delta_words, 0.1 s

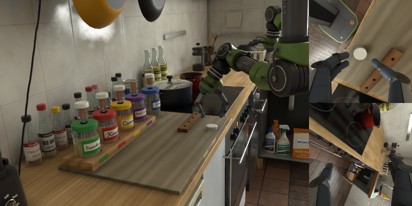R 502 231 1512, -24 65 72, -21 -76 62, 126, tips 0 -75 146, 12 74 147, -12 74 147. L 201 388 1125, 1 100 0, -100 1 0, 52, tips 0 35 145, 12 -34 146, -12 -35 147. Base. Camera 460, -2 28 96, 100 6 0

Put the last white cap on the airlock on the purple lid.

R right 0i500500500m500500500 L left 1 down 3 open 1t500500500i500500500m500500500 B500500500
